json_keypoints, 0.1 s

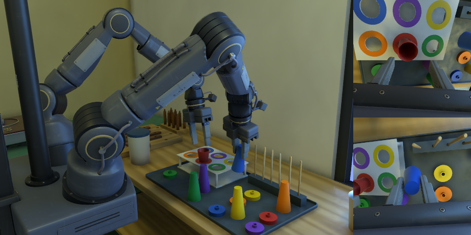R 553 -169 936, 20 18 -96, 0 -98 -18, 29. L 519 -10 937, 0 -20 -98, 0 -98 20, 63. Base. Camera -244 -947 1380, 55 78 -28, 81 -58 -4
{"right": {"points": [528.6, -191.1, 1051.1, 553.1, -145.3, 940.1, 553.2, -193.6, 931.1]}, "left": {"points": [519.5, 13.9, 1054.8, 519.3, -50.3, 945.2, 519.4, 31.3, 929.0]}, "base": [0.0, 0.0, 0.000]}

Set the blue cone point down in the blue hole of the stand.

{"right": {"points": [516.3, -205.3, 1054.2, 540.2, -142.7, 952.1, 540.2, -184.9, 936.2]}, "left": {"points": [511.7, 31.1, 1056.9, 511.7, -50.4, 959.5, 511.8, 27.4, 930.0]}}
